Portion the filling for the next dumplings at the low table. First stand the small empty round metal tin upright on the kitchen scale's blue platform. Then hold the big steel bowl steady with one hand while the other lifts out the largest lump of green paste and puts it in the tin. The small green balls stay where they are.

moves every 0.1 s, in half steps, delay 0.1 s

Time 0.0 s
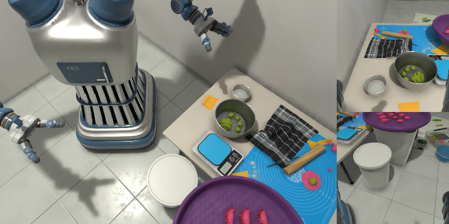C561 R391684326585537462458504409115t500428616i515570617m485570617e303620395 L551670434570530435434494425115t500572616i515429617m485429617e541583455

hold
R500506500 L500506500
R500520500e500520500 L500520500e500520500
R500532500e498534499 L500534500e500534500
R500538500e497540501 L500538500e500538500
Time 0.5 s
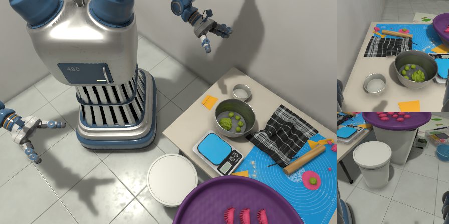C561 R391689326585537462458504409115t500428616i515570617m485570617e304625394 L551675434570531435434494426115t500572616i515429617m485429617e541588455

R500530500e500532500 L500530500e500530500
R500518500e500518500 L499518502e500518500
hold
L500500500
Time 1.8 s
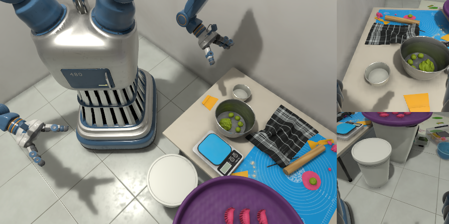C561 R391693326585537462458504409115t500428616i515570617m485570617e303629394 L559692433569541440436495423115t500572616i515429617m485429617e543598450

L553584490516492516500
L553584490517492514500
L551582489517492514500
L549580488515494513500
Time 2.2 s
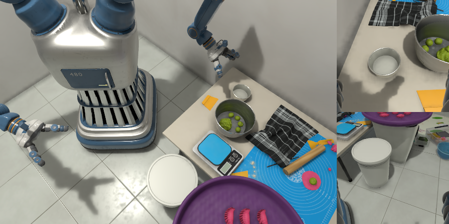C561 R391693326585537462458504409115t500428616i515570617m485570617e303629394 L571711431567555450441497419115t500572616i515429617m485429617e545607443

L543572486512494511500
L536564486509496508500
L528552487505498506500
L518538488505498503500
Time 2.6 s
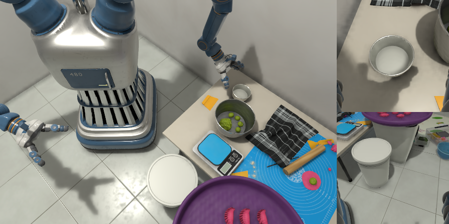C561 R391693326585537462458504409115t500428616i515570617m485570617e303629394 L581727428564563456444499417115t500572616i515429617m485429617e544617439

L509520494
hold
L500500500
hold
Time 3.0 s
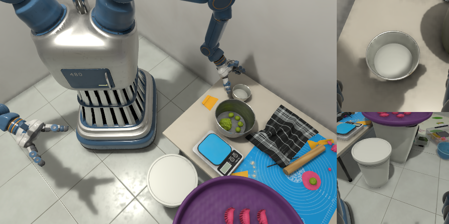C561 R391693326585537462458504409115t500428616i515570617m485570617e303629394 L582731426564564458445500417115t500572616i515429617m485429617e543619438

L502502497t500498500i500503500m500503500
L515522488t500492500i500509500m500509500
L531544480t500488500i500512500m500512500
L537554474t500489500i500511500m500511500
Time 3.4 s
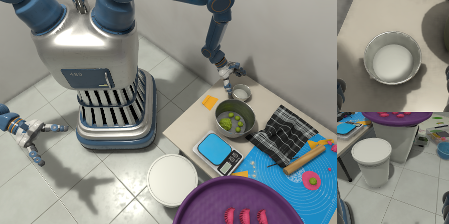C561 R392693326585537462458504409115t500428616i515570617m485570617e303629394 L586736424564564458444500417105t500565616i515438618m485438618e542625436

L538552473t500489499i500511499m500511499
L532542478t500489500i500511500m500511500
L526532484t500489500i500511500m500511500
L514516490t500498500i500501500m500501500
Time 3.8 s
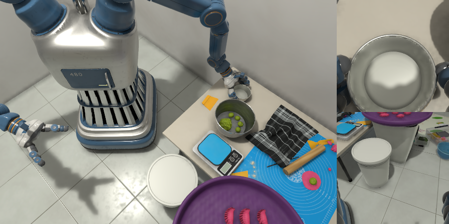C561 R391693326585537462458504409115t500428616i515570617m485570617e303629394 L594745419564564457444500417082t500553616i516448617m485449618e538637434

L502506497t500497500i499503500m500502500
Lt500493500i497506500m500504500
hold
L499502502t500491500i496509500m500507500
Li496510500
hold
Lm501506500
hold
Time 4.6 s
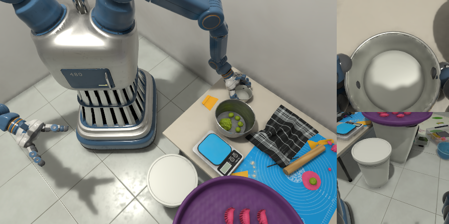C561 R391693326585537462458504409115t500428616i515570617m485570617e303629394 L594746418564564458445501417081t500552616i517448617m485450617e537637433

hold
L497484501
L494464501
L484450502500498500500
L463450501500496500500
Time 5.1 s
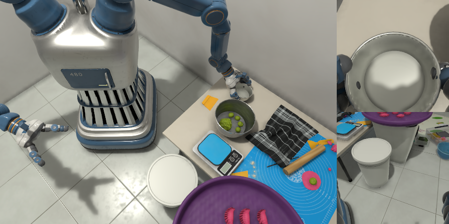C561 R392693326585537462458504409115t500428616i515570617m485570617e303629394 L592739419564564458445501416081t500552616i516448617m484450617e541629433

L436462502500492500500e517450492
L412476501500490500500e510470492
L399486492498490499500e504486491
L397488481498488499500i496509500m503506500
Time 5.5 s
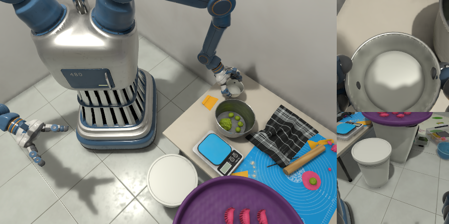C561 R392693326585537462458504409115t500428616i515570617m485570617e303629394 L574733418567564463451500413081t500552616i516448617m484451617e544621432

L398494469500488500500
L400498461500488500500
L406500450500488500500
L412500440500488500500
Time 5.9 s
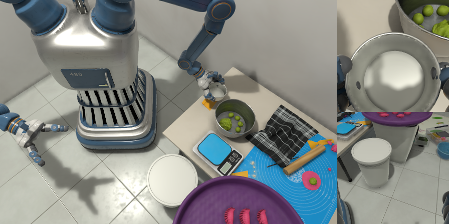C561 R392693326585537462458504409115t500428616i515570617m485570617e303629394 L552732409570564470460500408081t500552616i515448617m484451618e543625427

L424500427500488500500
L436502416500488500500
L448502409500488500500
L459500404498488499500m504506500
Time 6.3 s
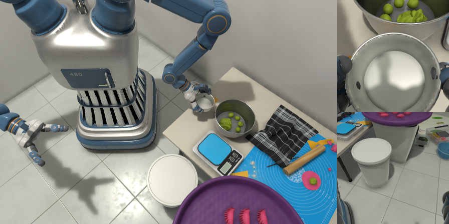C561 R392693326585537462458504409115t500428616i515570617m485570617e303629394 L538732391573564477469501405081t500552616i515448617m484451618e539633416

L470498398498488499500
L481498396499488502500
L494498395499486502500
L510496396500486500500
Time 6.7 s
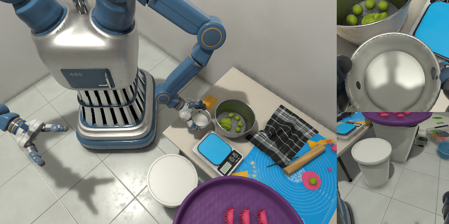C561 R391693326585537462458504409115t500428616i515570617m485570617e303629394 L534732368575564484479500402081t500552616i515448617m484451618e534636402

L529494404500488500500
L545494412500488500500
L552494424500490500500
L552492438499492502500
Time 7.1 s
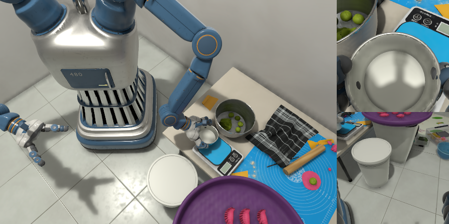C561 R391693326585537462458504409115t500428616i515570617m485570617e303629394 L543731348576564491488501401081t500552616i515448617m484451618e530636392

L544492453499494502500i496509500m505505500
L532494464500496500500
L518498481
hold
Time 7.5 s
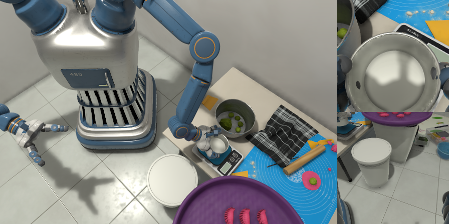C561 R391693326585537462458504409115t500428616i515570617m485570617e303629394 L550730340576565494492501400081t500552616i515448617m485450618e528635388

L500500500498500499500
hold
hold
L496516502
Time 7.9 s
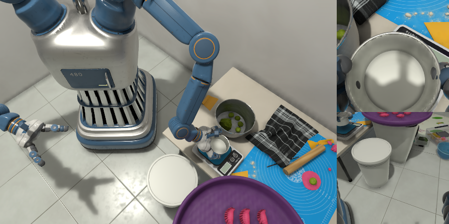C561 R392693326585537462458504409115t500428616i515570617m485570617e304629394 L550730340576564494492500400081t500552616i515448617m485450618e528635388

L493534503
L493536503e482532502
L496526502
L496514502
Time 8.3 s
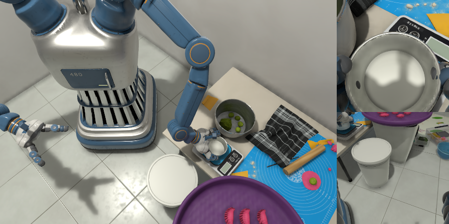C561 R392693326585537462458504409115t500428616i515570617m485570617e303629394 L549737340577564494492500400081t500552616i516448617m485450618e524641388

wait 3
Lt500496500i498505500m501503500
Lt500499500i500501500m500501500
Lt500501500i500499500m500499500
Lt500501500i499498500m500498500
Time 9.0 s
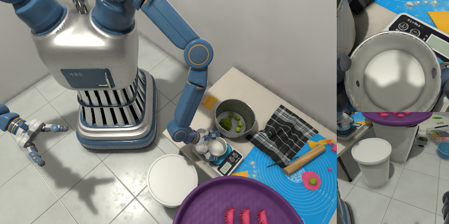C561 R391693326585537462458504409115t500428616i515570617m485570617e303629394 L549737340577564494492500400083t500554616i517447617m487450617e524642388

Lt500502500i499498500m500497500
Lt500503500i499497500m500497500
Lt500509500i499492500m499491500
Lt500510500i499491500m499490500
Lt500507500
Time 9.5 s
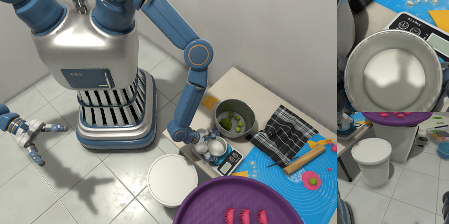C561 R392693326585537462458504409115t500428616i515570617m485570617e303629394 L549738340576564494492500400094t500559616i516442617m486444618e524642388

Lm499495500
hold
hold
L494494501
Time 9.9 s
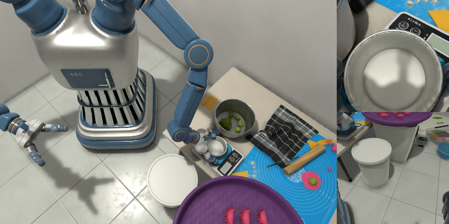C561 R391693326585537462458504409115t500428616i515570617m485570617e303629394 L549738340576564494492500400105t500565616i516437617m485437618e524642388

L483484500
L474470502
L466456504
L468446505
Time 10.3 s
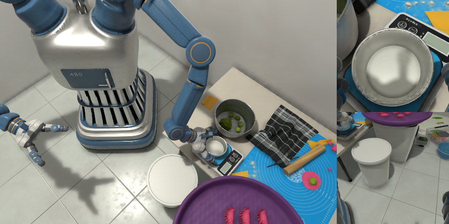C561 R392693326585537462458504409115t500428616i515570617m485570617e303629394 L543731341576564494492500400105t500565616i516437617m485437618e526637388

L474442502
L484454502
L494480501
hold
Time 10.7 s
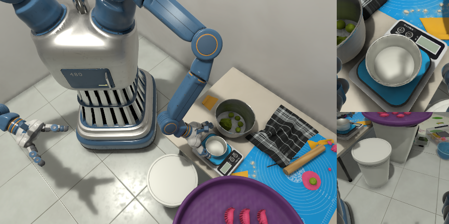C561 R391693326585537462458504409115t500428616i515570617m485570617e303629394 L539722341576564494492500400105t500565616i516437617m485437618e530631388

hold
hold
L508492520495496504500t500494500i500506500m500505499
L516486540490492508500t500488500i500512500m500510499
L524480557485488512500t500488500i500513500m500511500e543474565
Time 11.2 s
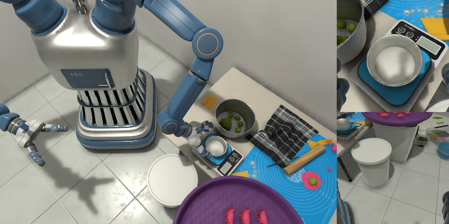C561 R392693326585537462458504409115t500428616i515570617m485570617e303629394 L541721344575565494494497400100t500562616i516440617m485440618e533629392

L529478568481486514500t500488500i500513500m500512500e546470582
L535476580478486514500t500488500i500513500m500513500e546462596
L539480589477484516500t500488500i500513500m500512500e541458607
L540490595476482518500t500488500i500512500m500512500e530462612
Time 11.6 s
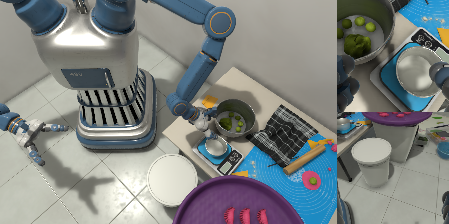C561 R392693326585537462458504409115t500428616i515570617m485570617e303629394 L547716360569572491506482402071t500547616i516455617m485453617e542621413

L540500595475482519500t500488500i500512500m500512500e518468616
L541512593476482518500i500507500
L539522589477482516500t500497500i500502500m500502500
L533526580478484514500t500498500i500501500m500502500
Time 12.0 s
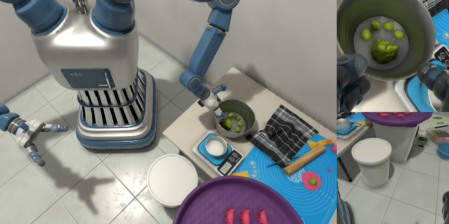C561 R391693326585537462458504409115t500428616i515570617m485570617e304629394 L556717381560578486523466409048t500535616i516466617m485465617e544616438

L530524569481488514500
L523520555485490512500t500496499i500503500m500503500
L517516543490492508500t500497500i500502500
L509508523495496504500i500501500
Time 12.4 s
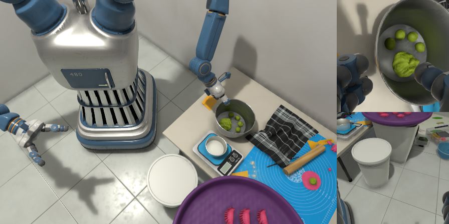C561 R392693326585537462458504409115t500428616i515570617m485570617e303629394 L562723396555582481535457417044t500533616i516467617m485466617e541616452

L504502508t500496499i500503499m500504499
Lt500499500i500501500m500501500
Lt500501500i500502500m500502500
L500502500t500498500m500502500
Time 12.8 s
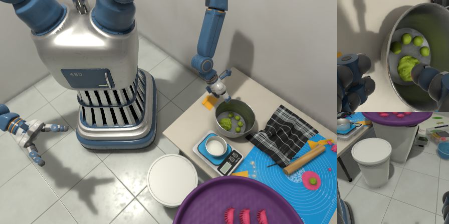C561 R392693326585537462458504409115t500428616i515570617m485570617e303629394 L563723397554582480536456418040t500531616i516469617m485469617e541616452

L502516497t500496500i500504500m500505500
L503532492i500504500
L505540489t500496500i500504500m500505500
L505540489t500496500i500504500m500505500
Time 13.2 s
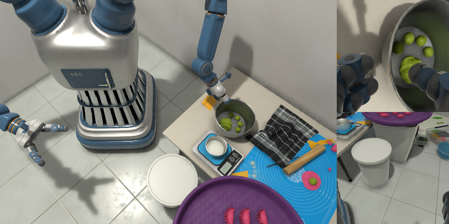C561 R392693326585537462458504409115t500428616i515570617m485570617e303629394 L564729396554582480536456418032t500527616i516472617m485473617e540621450

L506536492t500496500i500504500m500505500
L504528493t500496500i500504500m500505500
L502514497t500496500i500504500m500505500
Lt500496500i500504500m500505500
